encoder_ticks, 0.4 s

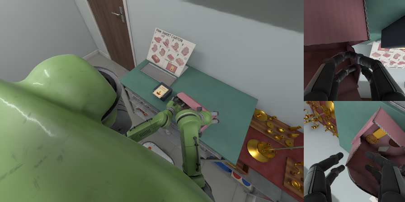R joints -49 -29 51 106 85 128 43, 440 -65 1018, 71 -32 -63, -20 76 -62, 52, tips 18 -34 147, 18 34 147, -18 36 147, -18 -34 147. L joints -24 -29 8 120 129 45 122, 498 118 919, 94 1 -35, -2 100 -3, 0, tips 18 -4 142, 18 -12 147, -18 -1 143, -18 11 148. Torso joints 722. Base. Camera 81 42 1552, 38 31 -87, 64 -77 0
1486,1724,2623,3249,3010,3504,2536,52,18,-34,147,18,34,147,-18,36,147,-18,-34,147,1772,1721,2141,3415,3515,2560,3435,0,18,-4,142,18,-12,147,-18,-1,143,-18,11,148,722,0,0,2048

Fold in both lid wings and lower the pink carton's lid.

1563,1777,2844,2981,3031,3689,2128,52,18,-34,147,18,34,147,-18,34,146,-18,-34,147,1772,1743,2103,3432,3515,2564,3427,0,18,-17,134,18,24,126,-18,22,128,-18,-25,124,722,0,0,2048
